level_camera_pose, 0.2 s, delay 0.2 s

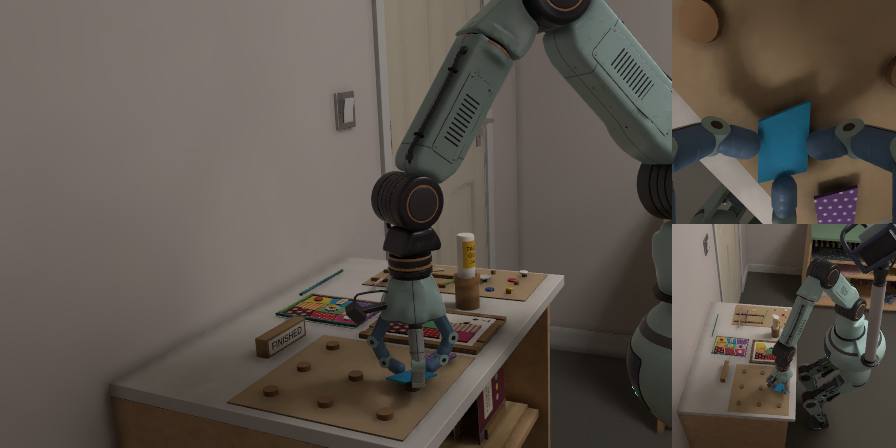R 81 434 932, 0 100 0, 2 0 100, 33, tips 0 -26 132, 21 12 133, -20 12 133. Base. Camera 1253, -2 22 98, 100 7 0
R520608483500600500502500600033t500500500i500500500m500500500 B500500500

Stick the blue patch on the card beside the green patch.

R524598496500600500524501597018t500502499i498498498m502499499
